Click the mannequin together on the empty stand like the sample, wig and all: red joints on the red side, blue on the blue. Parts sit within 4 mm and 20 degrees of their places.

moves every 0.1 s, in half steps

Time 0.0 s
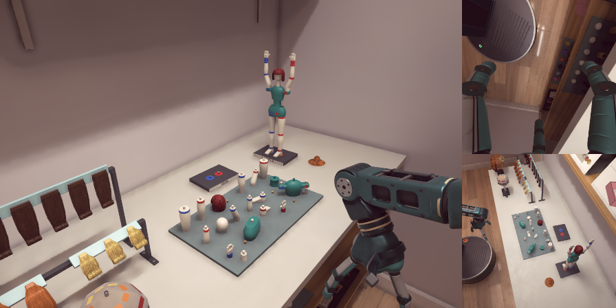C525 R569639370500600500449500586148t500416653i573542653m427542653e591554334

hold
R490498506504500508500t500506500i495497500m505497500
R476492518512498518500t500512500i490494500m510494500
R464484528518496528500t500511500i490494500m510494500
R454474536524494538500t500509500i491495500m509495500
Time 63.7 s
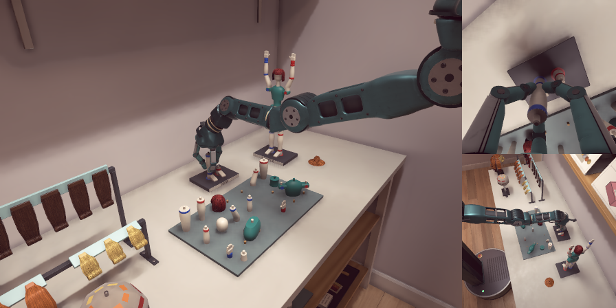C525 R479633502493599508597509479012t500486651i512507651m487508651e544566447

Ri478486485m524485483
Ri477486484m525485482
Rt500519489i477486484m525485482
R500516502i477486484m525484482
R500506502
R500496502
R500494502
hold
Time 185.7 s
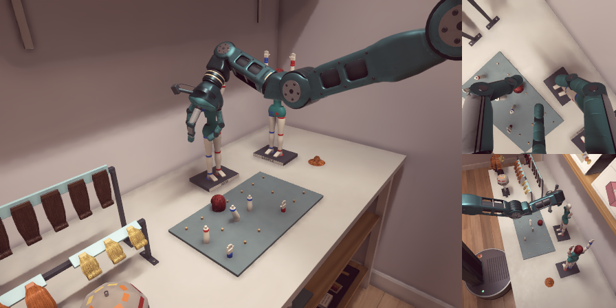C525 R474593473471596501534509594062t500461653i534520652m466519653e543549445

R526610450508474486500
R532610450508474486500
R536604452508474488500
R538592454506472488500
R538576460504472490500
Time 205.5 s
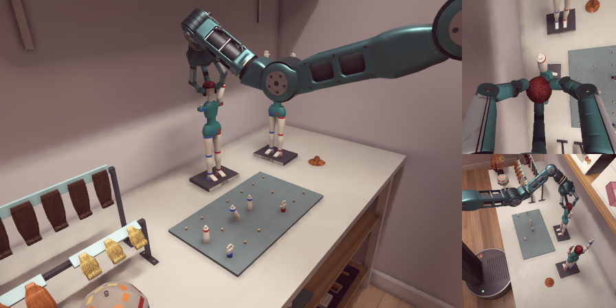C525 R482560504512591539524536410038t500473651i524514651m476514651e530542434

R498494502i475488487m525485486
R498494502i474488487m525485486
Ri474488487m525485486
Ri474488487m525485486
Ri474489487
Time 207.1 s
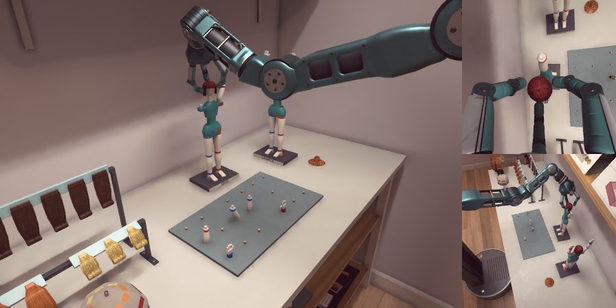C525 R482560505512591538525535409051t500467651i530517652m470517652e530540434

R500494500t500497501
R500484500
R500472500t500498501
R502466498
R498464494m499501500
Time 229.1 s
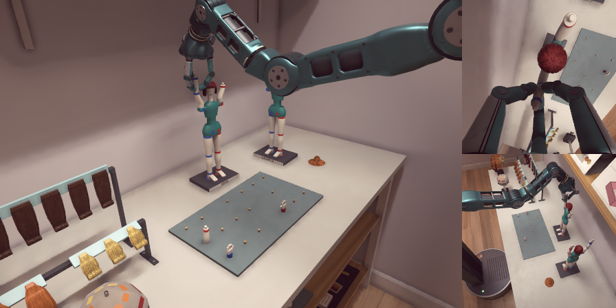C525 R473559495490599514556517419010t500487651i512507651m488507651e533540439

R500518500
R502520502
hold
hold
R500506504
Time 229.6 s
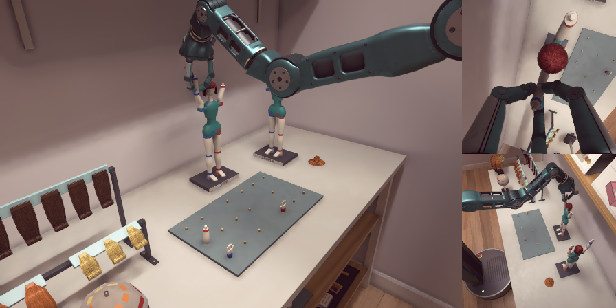C525 R473559495489598514556518419010t500487651i512507651m488507651e533541439

R500494502
R500494502
R500494502
hold
hold
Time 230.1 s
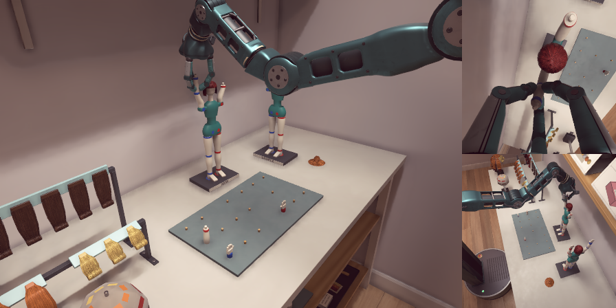C525 R473559496491599513556516419010t500487651i512507651m488507651e533539439

hold
Rt500515492i480489487m520489488
Rt500505498i493496497m507496497
Rt500499500i501500500m499500500
Rt500499500
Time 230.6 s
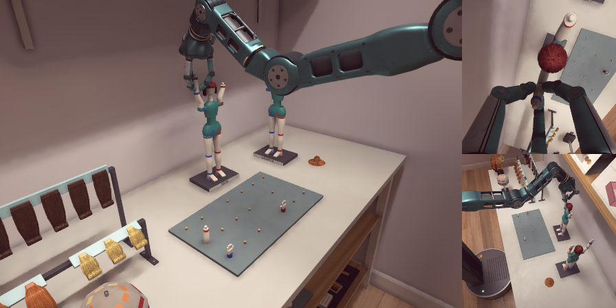C525 R473559496491599514556517419014t500485652i513508652m486508652e533539439

Rt500499499i501501499m499501499
Rt500498499i501501499m499501499
Rt500494500i505503500m495503500
Rt500491500i507504500m492504500
Rt500493501m493504501
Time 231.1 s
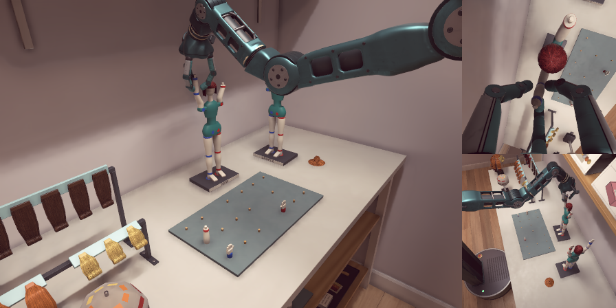C525 R473558495490599514556517419027t500478652i519511652m481511651e533539439

Ri504502501m496502501
R500498500t500498501
R500476500t500499500
R500452498
R498434492
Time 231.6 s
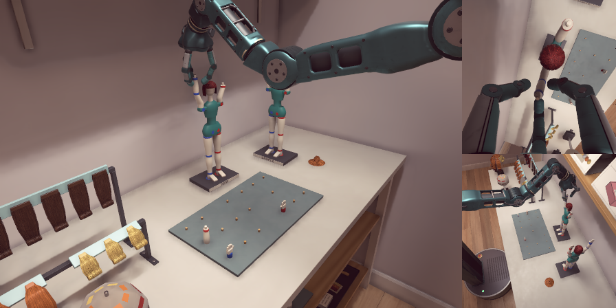C525 R473552495490599514556517419033t500475652i521512653m478513652e532536440

R492438480500502498500
R480472446500508496500
R471514412500512494500
R473550394500518490500
R485570398502524490500
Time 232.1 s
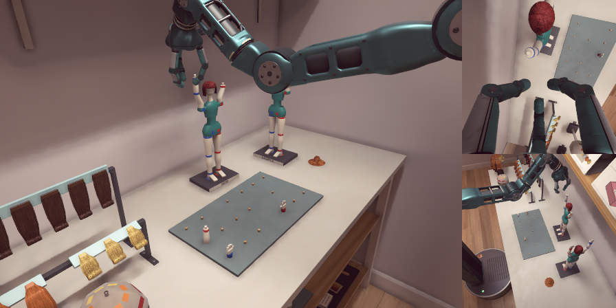C525 R467552477497599515548514414033t500475652i521512653m478513652e526535430

R497582406502528490500
R505588412502530492500
R511590418502530494500
R513594418502530496500
R515594418504528498500
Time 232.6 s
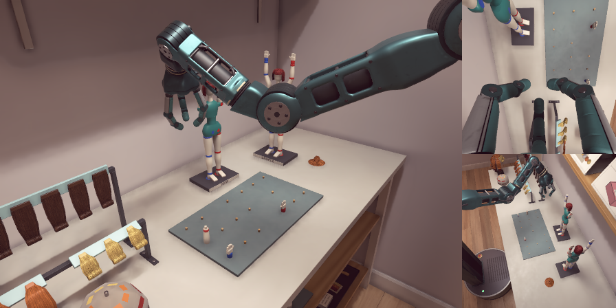C525 R470576454506598516524514404033t500475652i521512653m478513652e525552413

R517594418506528498500
R521594420506528500500
R521594422506526502500
R523594422506524504500
R525594424508522506500
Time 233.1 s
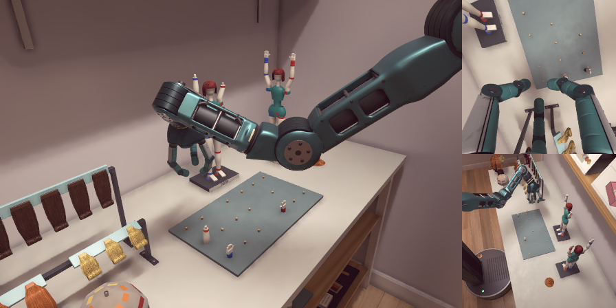C525 R474598436508598520503520402033t500475652i521512653m478513652e532566399

R526594426508520508500
R526590432506518510500
R522582444504514510500
R518574458504512508500
R510562476
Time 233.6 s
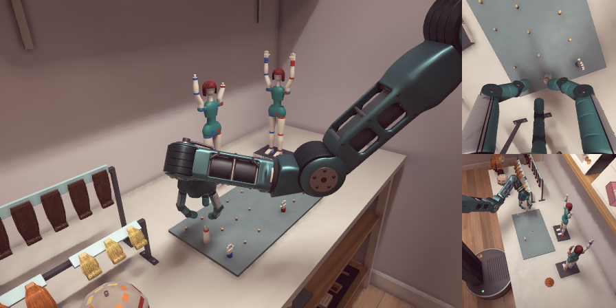C525 R481622419504597526486526404033t500475652i521512653m478513652e541576389

R504550488
R500530496
hold
R500500500
hold
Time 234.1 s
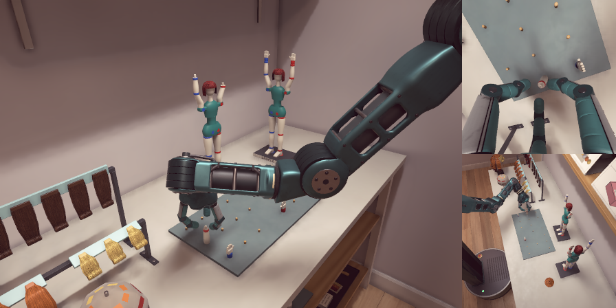C525 R481627418504597525486526404033t500475652i521512653m478513652e542576389

hold
R500510502
R502520502500502500500
R502534502
R500540500
R500534500
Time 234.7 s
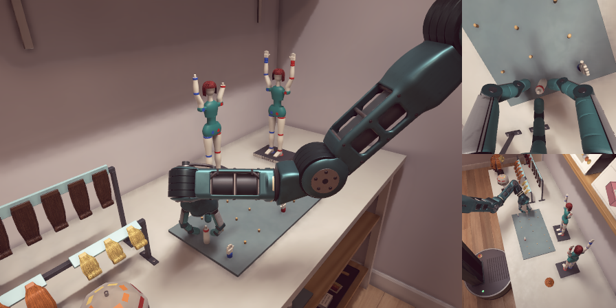C525 R481634418504597525485526405033t500475652i521512653m478513652e541576389

R500524500
R500518500
R500516500
hold
hold
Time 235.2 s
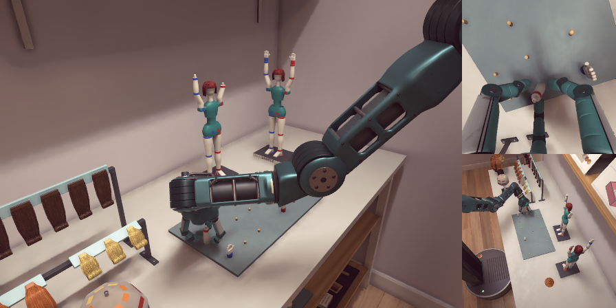C525 R481638418504597525485526405033t500475652i521512653m478513652e541575389

R500500500
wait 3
Rt500505500i495497500m505497500
Rt500511500i490494500m510494500
Rt500512500i489494500m511494500
Rt500502499i496498498m504498498
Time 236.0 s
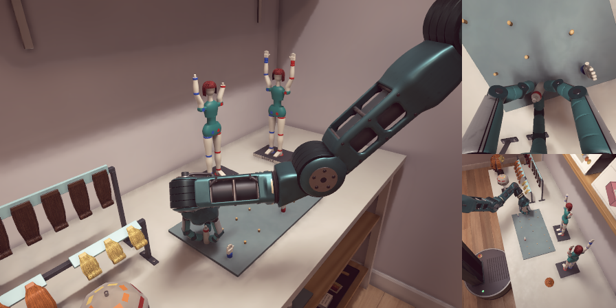C525 R481639418504597525485526405016t500484652i514508653m486508653e541575389

Rt500509496i487493493m512493493
Rt500516491i479488486m521488486
Rt500521489i473485481m526485482
hold
R500490500
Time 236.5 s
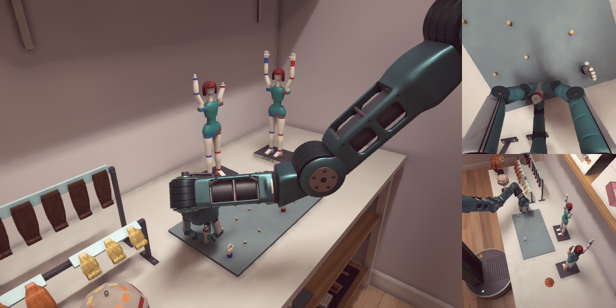C525 R481639418504597525485526405010t500487651i511506651m488507651e541575389

R500474500
R498460504500502504500
R494454508498510508500
R484454520494524518500
R472458532488540528500
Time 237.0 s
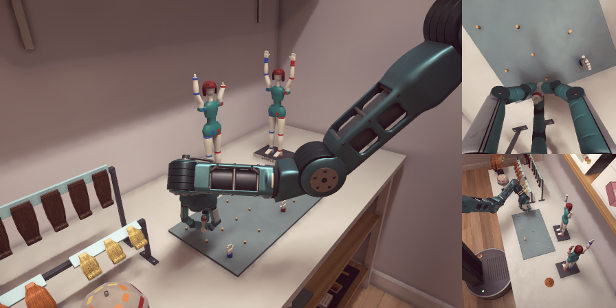C525 R479629420500597523476523406010t500487651i511506651m488507651e541576390

R464462542486552536500
R462466548484556538500
R462466548484558540500
R462466548482558540500
R460466548482558540500
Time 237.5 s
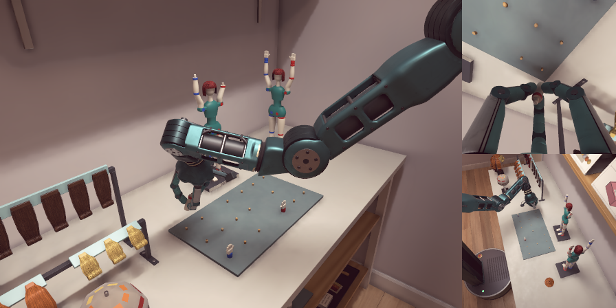C525 R469620432475595516430494428010t500487651i511506651m488507651e536570400

R460466550482558538500
R462466550482558538500
R462462550480558538500
R466460550480558538500
R468456548478560538500
